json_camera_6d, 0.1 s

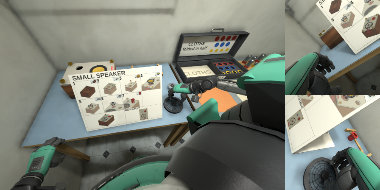R 197 29 640, -2 63 78, -78 -49 38, 42, tips 15 18 125, 21 75 125, 4 75 125, -12 76 122, -27 78 109. L -361 246 476, -13 25 96, 19 96 -23, 46, tips 15 -17 124, 21 -77 125, 4 -77 125, -13 -77 121, -27 -79 109. Base. Head -35 48. Camera 573, 3 -63 -78
{"right": {"position": [0.197, 0.029, 0.640], "rotation": [-0.619, 0.600, -0.506, -0.785, -0.493, 0.376], "gripper": 0.042, "thumb": [0.015, 0.018, 0.125], "index": [0.021, 0.075, 0.125], "middle": [0.004, 0.075, 0.125], "ring": [-0.012, 0.076, 0.122], "little": [-0.027, 0.078, 0.109]}, "left": {"position": [-0.361, 0.246, 0.476], "rotation": [0.974, -0.151, 0.169, 0.188, 0.955, -0.229], "gripper": 0.046, "thumb": [0.015, -0.017, 0.124], "index": [0.021, -0.077, 0.125], "middle": [0.004, -0.077, 0.125], "ring": [-0.013, -0.077, 0.121], "little": [-0.027, -0.079, 0.109]}, "base": [0.000, 0.000, 0.000], "head": [-0.611, 0.839]}

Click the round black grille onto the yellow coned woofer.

{"right": {"position": [0.197, 0.031, 0.643], "rotation": [-0.619, 0.600, -0.507, -0.785, -0.492, 0.376], "gripper": 0.042, "thumb": [0.015, 0.018, 0.125], "index": [0.021, 0.075, 0.126], "middle": [0.004, 0.075, 0.126], "ring": [-0.012, 0.075, 0.122], "little": [-0.027, 0.079, 0.110]}, "left": {"position": [-0.361, 0.245, 0.476], "rotation": [0.974, -0.150, 0.169, 0.187, 0.956, -0.228], "gripper": 0.046, "thumb": [0.015, -0.017, 0.124], "index": [0.021, -0.078, 0.126], "middle": [0.004, -0.078, 0.125], "ring": [-0.013, -0.077, 0.121], "little": [-0.028, -0.079, 0.109]}, "base": [0.000, 0.000, 0.000], "head": [-0.610, 0.839]}
